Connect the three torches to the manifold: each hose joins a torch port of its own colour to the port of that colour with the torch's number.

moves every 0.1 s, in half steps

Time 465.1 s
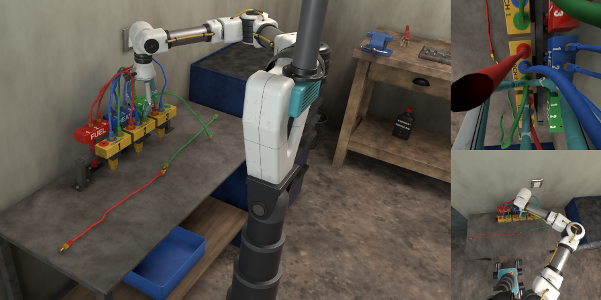C532 R441690604499600501456499590007t500492696i508506698m490506698e533607614

R505520495
R505528495e500504500
Re500506500
R503526495
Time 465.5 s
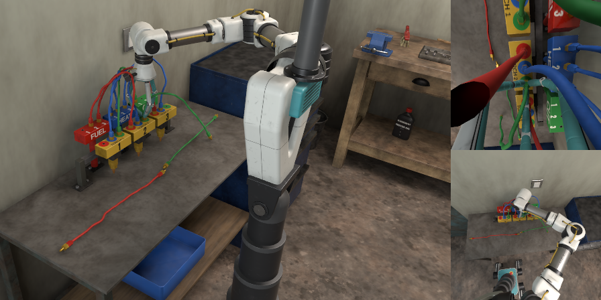C532 R441691604499600502456498590007t500492696i507506698m490506698e533607614

R503528495
hold
R504530493
R507532494
hold
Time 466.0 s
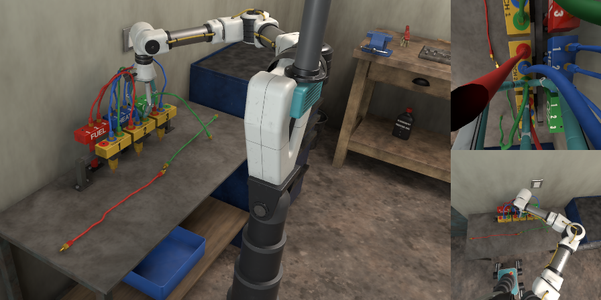C532 R441691604498600502456498590007t500492696i507506697m490506698e532607614

R507534496
hold
R505536497
R505538497
R505538495
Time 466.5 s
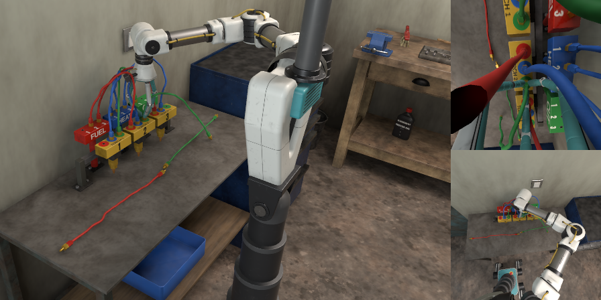C532 R441691604498600502456498590007t500492696i507507697m490506698e532607614

hold
R505536495
R505526495
R505516495
R505506497
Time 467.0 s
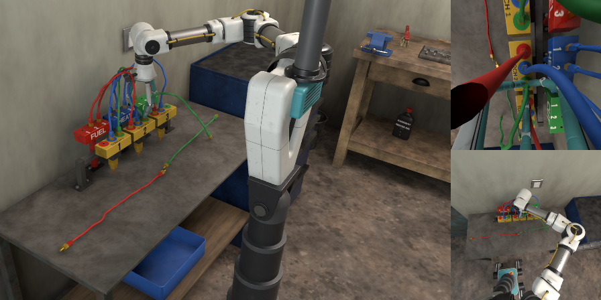C532 R441691604499600501456498590007t500493696i507507698m490506698e533607614

R505498497
R505498497
hold
hold
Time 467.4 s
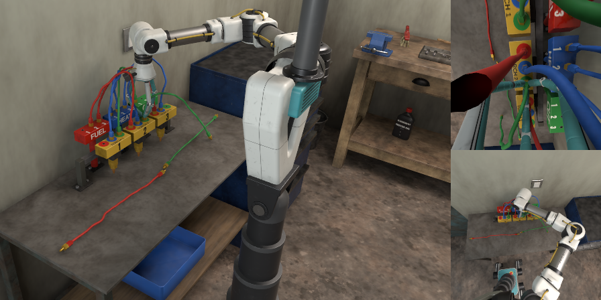C532 R442691604499600501456499590007t500493696i508507698m490506698e533607614

hold
R505506497
R505514497
R505522495
R505528495
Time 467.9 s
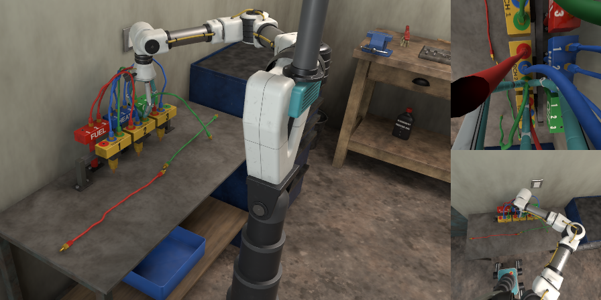C532 R442691604499600501456498590007t500493696i507507698m490506698e533607615

R505530495
hold
R503530495
R505530495
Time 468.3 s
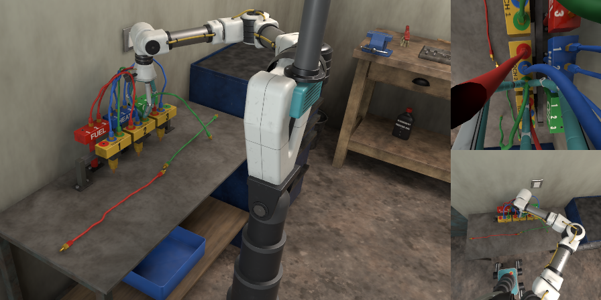C532 R441691604498600502456498590007t500493696i507507698m489507698e533608614

R506532492
R507534494
hold
R509536496
R507538496
hold
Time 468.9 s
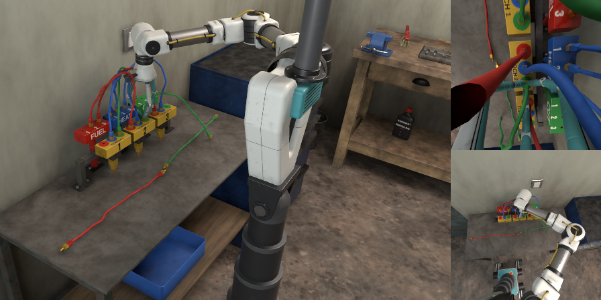C532 R442691604498600502456498590007t500493696i507507697m490507698e533608614

R507540496
R507540494
hold
R507538494
R507528494
R507516494
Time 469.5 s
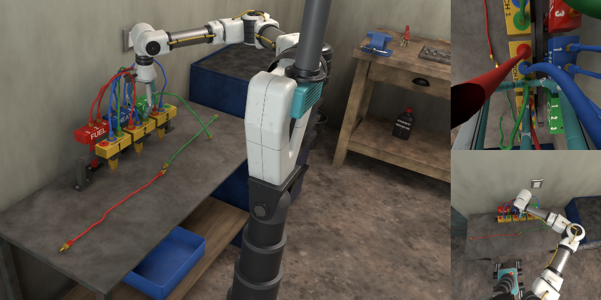C532 R442691604498600502456498590007t500494696i507508698m489507698e533608614

R505506497
R505498497
R505498497
hold
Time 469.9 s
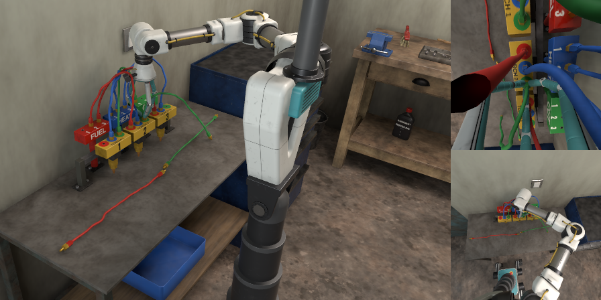C532 R442691604499600501456499590007t500493696i507507698m489507698e533608614

hold
hold
R505506497
R505512497
R505522497
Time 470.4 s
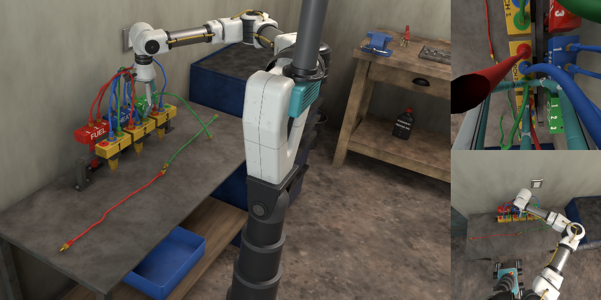C532 R442691604499600501456499590007t500493696i507507698m489507698e533608615

R505528497
R505530497
hold
R505530495e500504500
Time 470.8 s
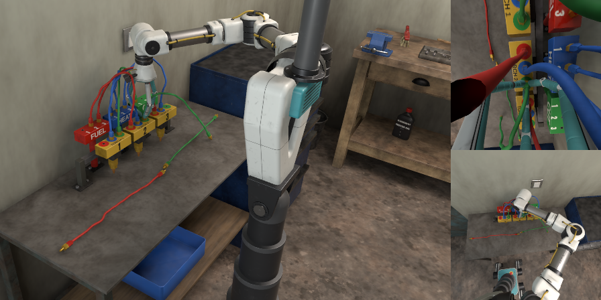C532 R442691604498600501456498590007t500493696i507507698m489507698e533608614

R505532495e500504500
R507532494e500506500
R507534494e502516500
R509536494e506518501
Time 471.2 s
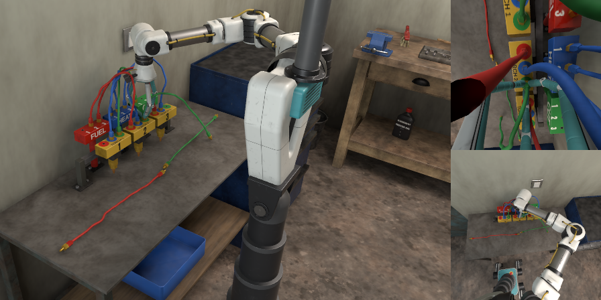C532 R442691604498600502457498590007t500493696i507507698m489507698e533607614

R509536496e506518501
R507538496e506516501
Re502516500
R507540496
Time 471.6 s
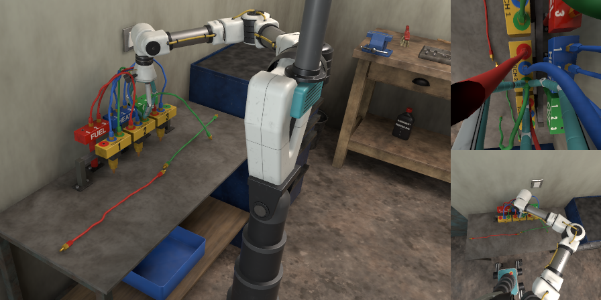C532 R442691604498600502456498590007t500493695i507508697m489507698e533608614

R507542494
hold
R507538494
R507528494
R507518496
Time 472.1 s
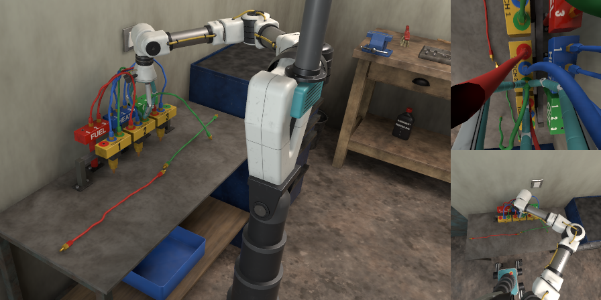C532 R442692604498600502456498590007t500494695i507508697m489507698e533608614

R507508496
R507500496
R507498496
hold
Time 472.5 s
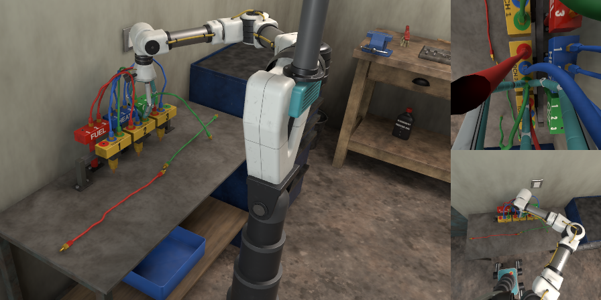C532 R442691604499600501456499590007t500493696i507508698m489507698e533608614

hold
hold
R503496495
R501492496
R501490496
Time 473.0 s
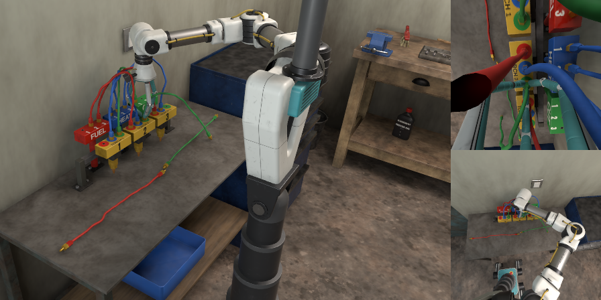C532 R442691604499600501456499590007t500493696i507508698m489507699e533607615

R501490496
R501490496
hold
hold
R501492496t500515494i479486490m522487490
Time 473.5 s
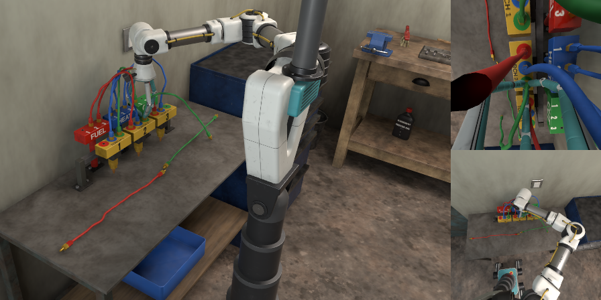C532 R442691604500600501456499590007t500493696i507507698m489507699e533607614

Rt500501500i500500501m501500500
Rt500499500i501500500m499500500
R501492496t500499500i501500500m499500500
R501492498498508500500t500498499i501500499m499500499
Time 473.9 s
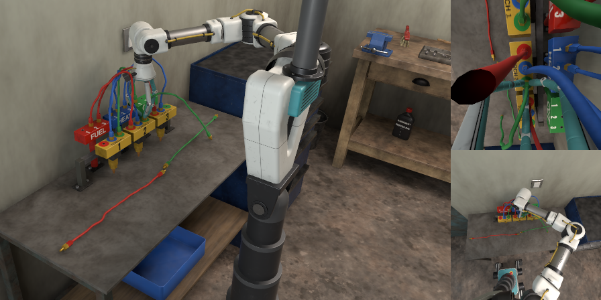C532 R441690603500600501457499590013t500491697i510509699m486508700e533607614

R501492498494518501500t500498499i502501499m499501499
R502490500492532502500t500489502i510504500m493504500
R504488501488542503500t500482503i515506501m488507500e515498505
R505484505482550504500e522496507
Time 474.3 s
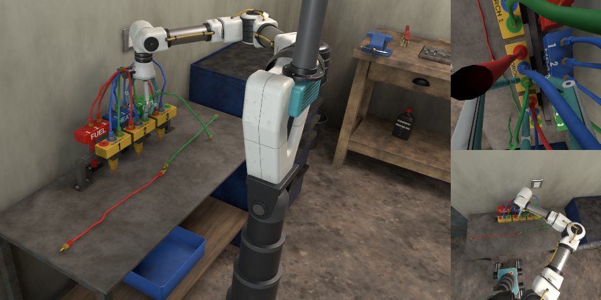C532 R442690603500600498472502596038t500475698i521513699m477513699e533607614

R508480506479554507500t500492501i508503500
R510478508477550507500t500497501i505502500
R512482506479540507500i504501500
R509490504484526504500
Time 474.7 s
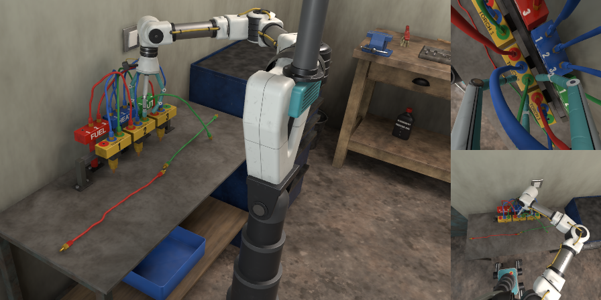C532 R443687604494599488497512599049t500470700i528516699m474515699e538607616

Ri499500500
R501498498i498499500
hold
hold
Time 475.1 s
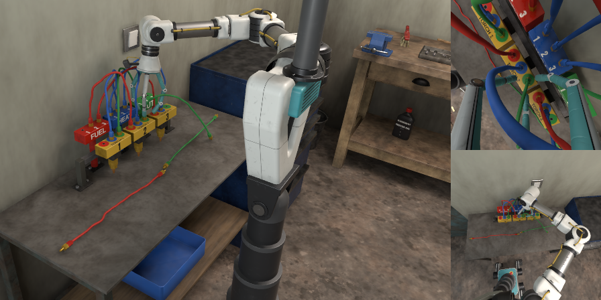C532 R443687604494599486501514599047t500470700i527515699m474515699e539607616

hold
hold
R501502498
hold
hold
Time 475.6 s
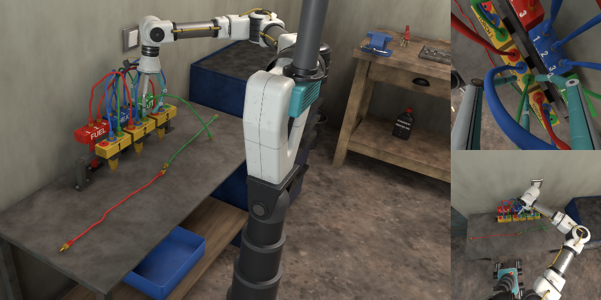C532 R443687604494599486501514599047t500470700i526515699m474515699e539607616

hold
hold
R503496495506500509500
R505492495510500518500
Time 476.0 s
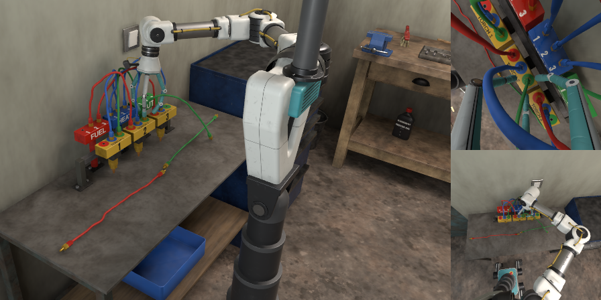C532 R443687604493599486501514599047t500470700i526515699m474515699e540607616

R511484493520500532500
R520474489524498542500
R545456483530492548500
R573438479532482548500
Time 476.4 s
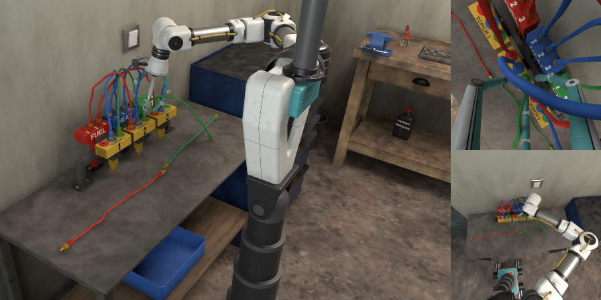C532 R444684605474597498498502600047t500470700i526515699m474515699e554608619

R602430478528472532500
R619426482520466514500
R623422490511464495500
R617412499504466483500
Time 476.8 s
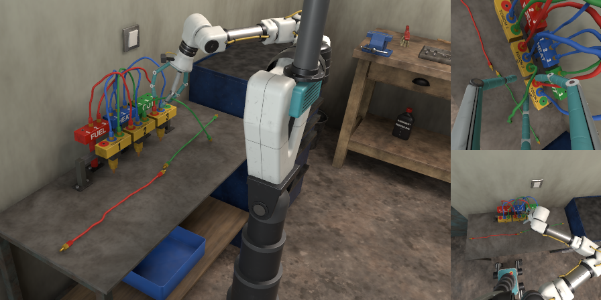C532 R460673603461592505483488598047t500470700i526515699m474516699e578605618

R614414514509462475500
R616426528516456470500
R618454548529448466500
R618484565538440462500
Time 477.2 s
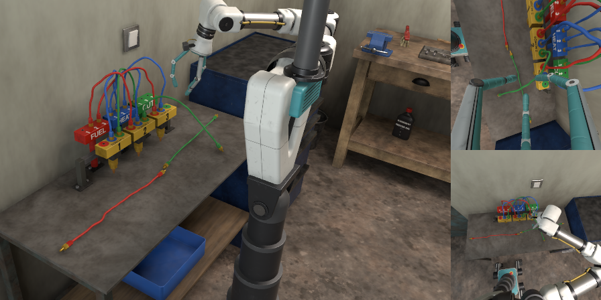C532 R479662607473596505460484590047t500470700i526515699m474515699e589601615

R614508576546434460500
R609528581550430458500
R605544580551428453500
R599560573551428447500
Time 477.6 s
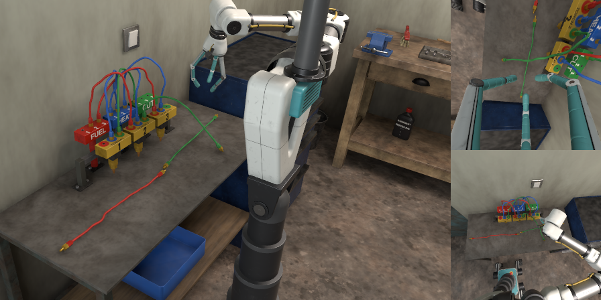C532 R498665621489597523427476564047t500470700i526515699m474515699e597602613

R584584550546430444500
R561608525543434445500
R532628495534444451500e459530516
R506638472527456459500e429538523
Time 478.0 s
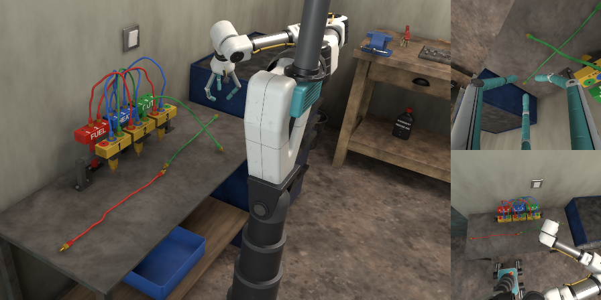C532 R510680629504590544404491528047t500470700i526515699m474515699e596605613

R486640466519468469500
R477638472515476476500
R470626493
R466610512
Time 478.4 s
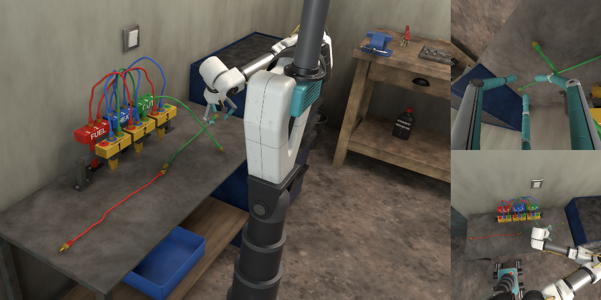C532 R508702626510584553401504513047t500470700i526515699m474515699e582613616

R468586522
R472566521
R483540514
hold
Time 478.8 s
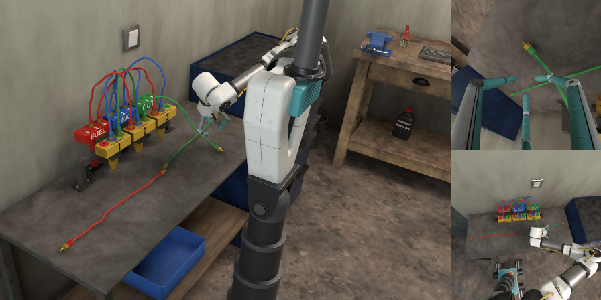C532 R503714630510584554401505512047t500470700i526515699m474515699e575618617

hold
hold
hold
R501486496493502496500
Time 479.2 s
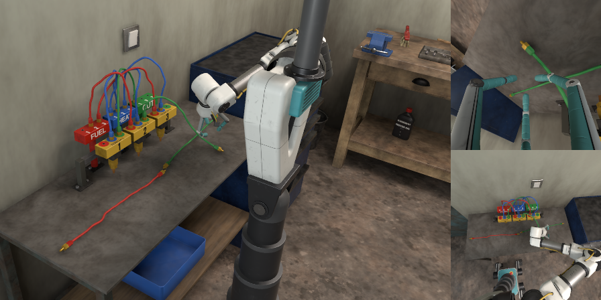C532 R502715630510584554401504512047t500470700i526515699m474515699e575618617

R501474494483504490500
R500462490469506483500e491470506
R499458486460508479500e479466507
R497464478450510473500
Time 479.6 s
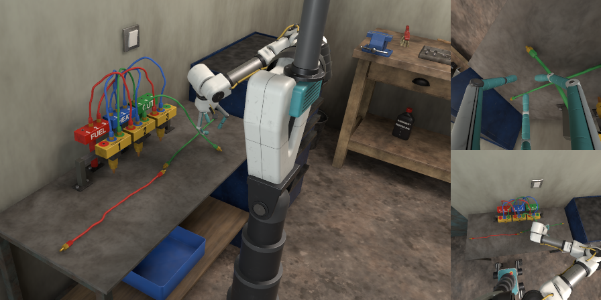C532 R503711629518589542402514513047t500470700i526515699m474515699e573615618

R496474472443512468500
R495488468443512466500
R492498467445510468500
R495502468455508474500
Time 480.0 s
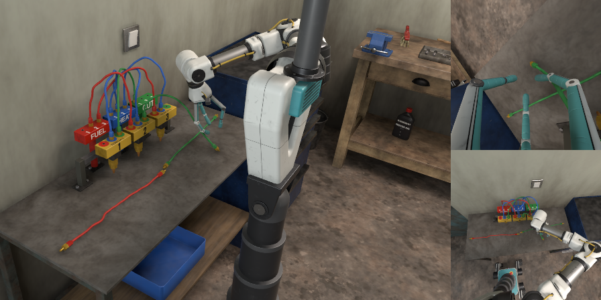C532 R504709624534593517406532512047t500470700i526515699m474515699e565613618

R496504474464506480500
R498500482476504487500
hold
hold
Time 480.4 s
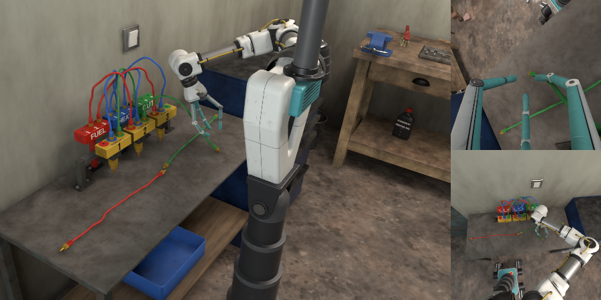C532 R504710619544590498411544508047t500470700i526515699m474515699e558614618

hold
R501498498
hold
R501494498
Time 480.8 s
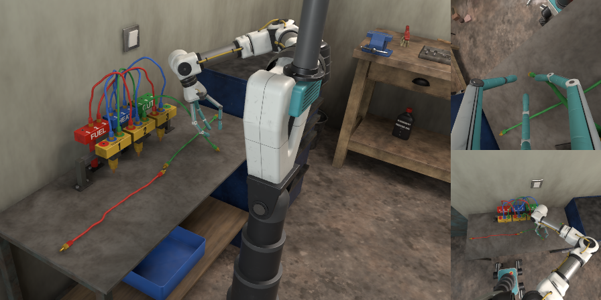C532 R504710619545589497411545508047t500470700i526515699m474515699e558614618

R501474498
R501450496502500501500
R499422486511502502500
R497410468522506505500
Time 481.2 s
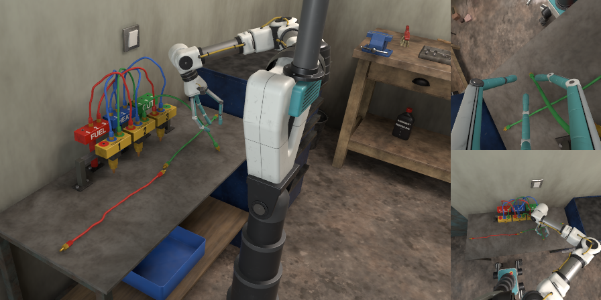C532 R504702618544590499411544509047t500470700i526515699m474515699e560612619

R492436430547510509500e507478503
R488478398572516516500e477502499
R493532389585518519500
R496568404582518524500
